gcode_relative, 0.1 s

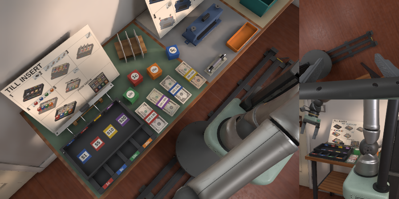R 439 19 287, 19 27 -94, 94 -33 9, 110. Base. Camera 426 -145 1038, -24 -23 -94, -70 71 1

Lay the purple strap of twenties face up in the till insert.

G91 G1 X-0.3 Y-1.6 Z-1.5 A-0.5 B0.2 C0.7 S110.0
